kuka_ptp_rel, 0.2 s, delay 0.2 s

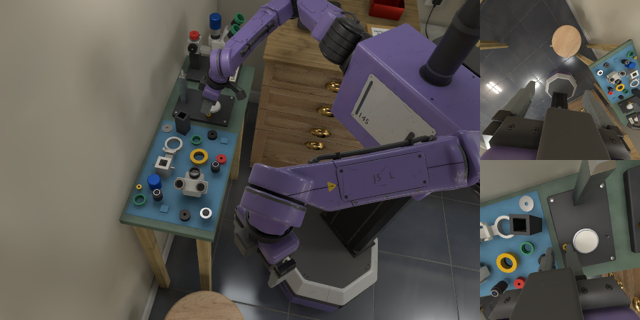R joints 116 112 47 127 -96 -90 96, 353 -471 84, 18 -17 -97, -73 -68 -1, 25. L joints 144 -1 24 63 18 -101 53, 575 114 406, 0 0 -100, 0 -100 0, 94. Torso joints 787. Camera 749 259 1012, -34 -44 -83, -85 53 6

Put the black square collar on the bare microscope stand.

R: PTP_REL {A1 0.34, A2 -8.40, A3 -0.30, A4 -8.63, A5 9.45, A6 0.50, A7 0.97}
R: GRIP(48.6)
L: PTP_REL {A1 0.17, A2 0.05, A3 0.01, A4 0.22, A5 -0.04, A6 0.10, A7 -0.02}
